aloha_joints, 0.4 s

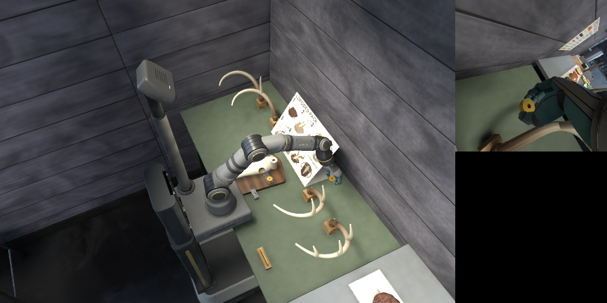R joints 11 34 6 84 -40 54 86, 567 -129 199, -2 10 -100, 34 -94 -10, 22, tips 13 22 104, 21 56 105, 5 58 105. Torso joints 590. Base. Camera -72 -711 1460, 17 59 -79, 92 -39 -9
[0.197, 0.594, 0.112, 1.458, -0.693, 0.938, 1.495, 0.28, 0.013, 0.022, 0.104, 0.021, 0.056, 0.105, 0.005, 0.058, 0.105, 0.590, 0.000, 0.000, 0.000]

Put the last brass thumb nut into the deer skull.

[0.318, 0.498, 0.276, 1.506, -0.522, 0.887, 1.084, 0.09, 0.014, 0.037, 0.100, 0.019, 0.048, 0.103, 0.005, 0.050, 0.103, 0.590, 0.000, 0.000, 0.000]
